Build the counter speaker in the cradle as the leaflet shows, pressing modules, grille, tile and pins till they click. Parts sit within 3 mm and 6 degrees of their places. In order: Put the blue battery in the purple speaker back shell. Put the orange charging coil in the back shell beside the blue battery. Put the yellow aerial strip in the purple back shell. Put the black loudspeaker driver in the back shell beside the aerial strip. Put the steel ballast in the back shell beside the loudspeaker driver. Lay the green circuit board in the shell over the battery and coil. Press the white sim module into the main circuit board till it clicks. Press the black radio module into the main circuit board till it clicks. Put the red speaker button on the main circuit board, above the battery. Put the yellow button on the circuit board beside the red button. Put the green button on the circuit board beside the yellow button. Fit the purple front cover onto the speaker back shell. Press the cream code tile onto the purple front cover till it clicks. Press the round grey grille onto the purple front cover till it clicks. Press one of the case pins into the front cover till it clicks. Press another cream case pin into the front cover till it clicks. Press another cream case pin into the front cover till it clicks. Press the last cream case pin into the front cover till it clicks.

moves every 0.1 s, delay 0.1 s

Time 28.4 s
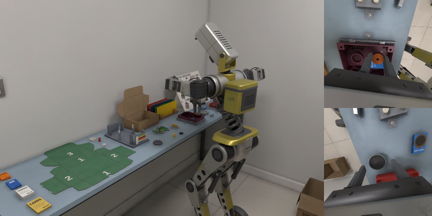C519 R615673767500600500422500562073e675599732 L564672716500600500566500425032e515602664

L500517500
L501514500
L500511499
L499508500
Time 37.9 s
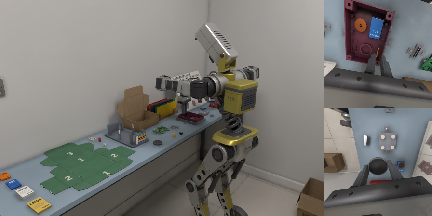C519 R592660752500600500408500540053e660598739 L539665712499600500437500422019e497596652

R455497472500481501500e462502512 L465494468
R455498472500482501500e458501510 L463499465500499500505
R456498473499482500500e455501508 L462501464
R456498472499482500500 L462501464
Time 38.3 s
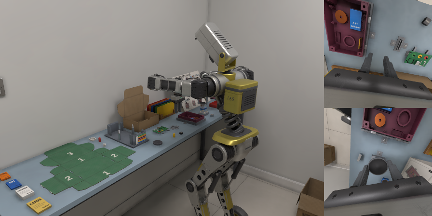C519 R573659739500600500401500513053e642599743 L524662698500600500438500422032e484593636

R454497472500483501500 L462501463e478494456
R454498472500484501500 L462500464
R459507475500487500500 L462500464
R466516479500490500500 L462502465499499500500
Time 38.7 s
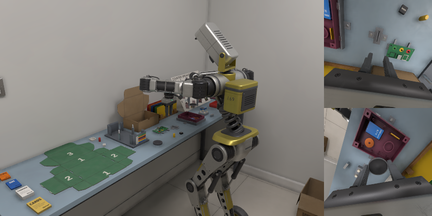C519 R553658727500600500401500488053e621601743 L507662682500600500438500422032e476592616

R480522487500494501500 L468511470
R492522495 L475520476
R499515500 L486526486
R500505500500500500500 L495525495
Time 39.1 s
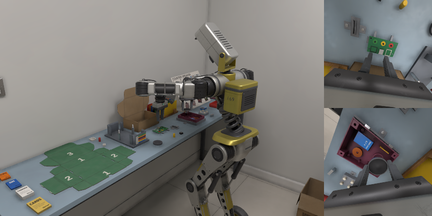C519 R546667722500600500402500480053e615605741 L495668670500600500439500421032e474595603

L499516499
hold
hold
hold
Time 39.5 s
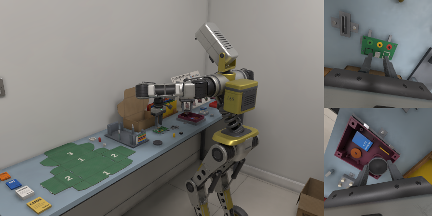C519 R546668722500600500402500480053e615605741 L494674669500600500439500421032e474597604

hold
R501506501
R501513501
R501516500
R500513500
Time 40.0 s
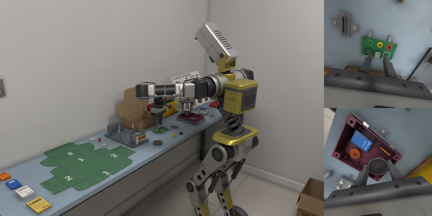C519 R546673722500600500402500480053e615607740 L494674669500600500439500421032e474597604

R500510500
R500508500
R500507500
R500506500
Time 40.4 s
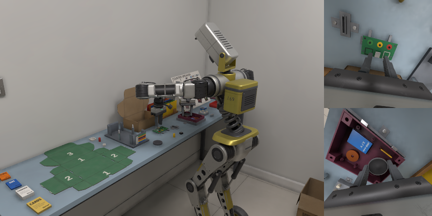C519 R546676722500600500402500480053e615609740 L494674669500600500439500421032e474597604

hold
hold
R500501500500500499510
R500500500500500500508
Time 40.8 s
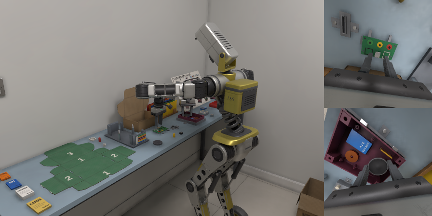C519 R546677722501600500402501480062e615609740 L494674669500600500439500421032e474597604

hold
R501497500
R500489500
R500479500
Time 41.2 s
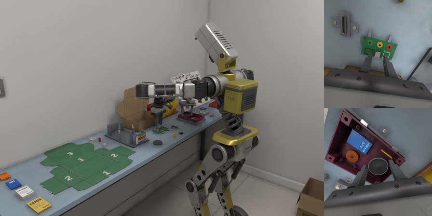C519 R546675722500600500402500480061e615608740 L494674669500600500439500421032e474597604

R504473501500499500500
R510473503500498499497
R523482506500496499500
R537491510500493500496
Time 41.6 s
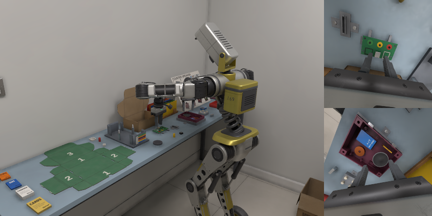C519 R553664724500600500403500476055e620603742 L494674669500600500439500421032e474597604

R545497512500490500500
R548500513500489500500
R549501513500488500500
R549501513500487500500
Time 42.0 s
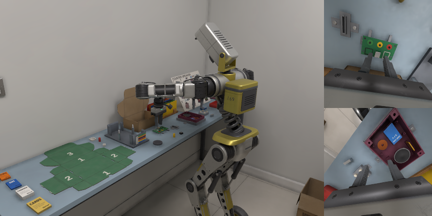C519 R571664730499600500408500462055e642601743 L494674669500600500439500421032e474597604

R548500513500488499500
R547502513500490499500
R540509511500492499500
R531517508500494499500
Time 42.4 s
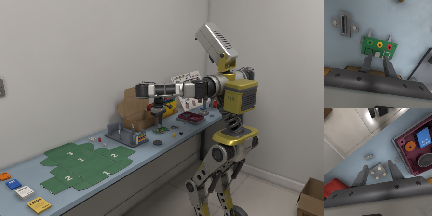C519 R591665735500600501415500448055e662599738 L494674669500600500439500421032e474597604

R518522504
R507523502500499500500
R501515501
hold
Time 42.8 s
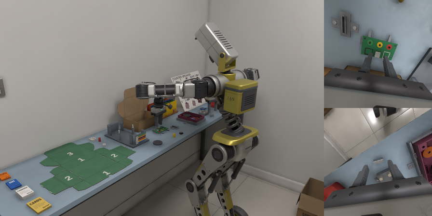C519 R596674736500600500417500445055e666601736 L494674669500600500439500421032e474597604

hold
hold
R499503500499496500500
R499507499499492500500
R500511499500493500500e496499502
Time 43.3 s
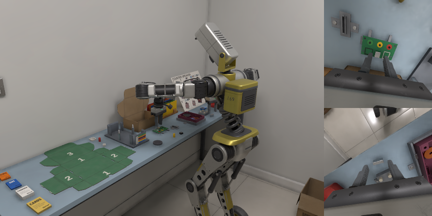C519 R596675736500600500419500442055e665602736 L494674669500600500439500421032e474597604

R500513500500496500500e496500502
R500510501
R501507500
R500503500
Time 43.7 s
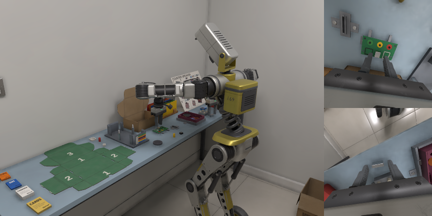C519 R596679736500600500422500437055e664602737 L494674669500600500439500421032e474597604

hold
hold
R500500500500500500460
R500500500500500500460
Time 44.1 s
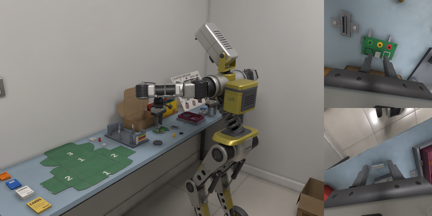C519 R596680736500600500422500437055e664602737 L494674669500600500439500421032e474597603

R500500500500500500460
R500500500500500500490
R500500500500500500490
R500500500500500500490
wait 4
R500486500
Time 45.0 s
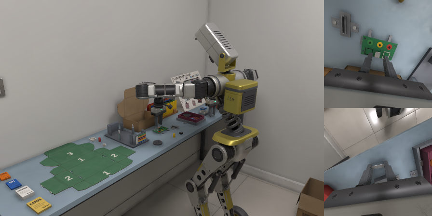C519 R596680736500600500422500437033e664602737 L494674669500600500439500421032e474597603

R499472500500501500500
R493464499500506500500 L500500500
R484465497500512500500
R469476495500524500500
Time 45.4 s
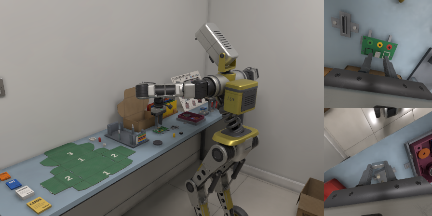C519 R592666736500600500417500445033e664599738 L494674669500600500439500421032e474597604

R459489494500536499500
R456496493500542499500
R458497493500544500500
R460496494500544501500e462501506
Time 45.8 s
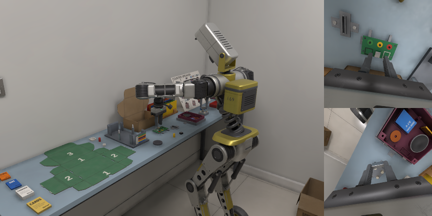C519 R572663732501600499400501509033e645601743 L494674669500600500439500421032e474597604

R460496494500543501500
R459499493500539500500
R460505493500534500500
R474514496501522500500
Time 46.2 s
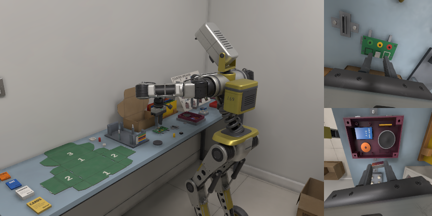C519 R557663730501600499417501556033e627602743 L494674669500600500439500421032e474597604

R489520498501509501500
R498515500500503501500
hold
R500500500
